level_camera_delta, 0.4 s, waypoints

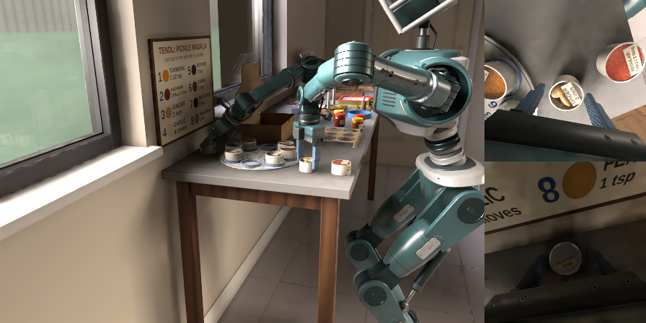R -134 391 1493, -66 71 23, 34 1 94, 76. L 194 400 1261, 0 100 0, 42 0 -91, 76. Base. Camera 431, -1 30 95, 100 3 0

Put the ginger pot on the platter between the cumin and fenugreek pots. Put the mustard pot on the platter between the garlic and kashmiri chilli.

R500500500500500501478 L500500500500500500477 B500500500
